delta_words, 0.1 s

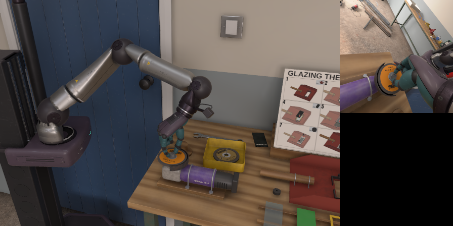R -5 617 880, 1 100 -1, -90 0 -43, 7, tips 11 31 124, 16 61 125, 6 45 63, -10 43 56, -22 41 51. Base. Camera 735, -1 47 88, 100 2 0

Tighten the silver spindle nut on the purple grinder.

R away 2 tipaway 0 open 7t501494500i499506500m500500502r500499502l500499501 B500500500
